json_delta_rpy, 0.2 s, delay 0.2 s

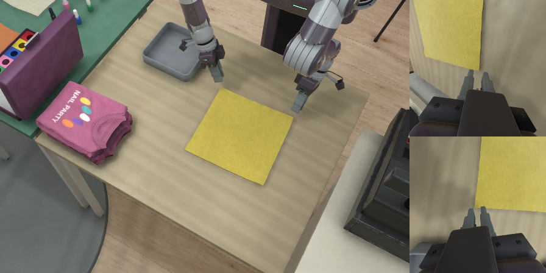R 278 -115 63, 9 42 -90, 92 31 24, 16. L 245 168 46, 50 -5 -86, -86 8 -50, 21. Base. Camera 1090 299 1300, -42 -24 -88, -50 87 0

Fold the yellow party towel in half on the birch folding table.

{"right": {"position": {"x": -0.5, "y": 1.7, "z": 1.1}, "rotation": {"roll": 0.1, "pitch": 0.4, "yaw": 7.5}}, "left": {"position": {"x": 1.2, "y": 0.0, "z": 4.9}, "rotation": {"roll": 0.1, "pitch": 2.6, "yaw": 0.4}}}
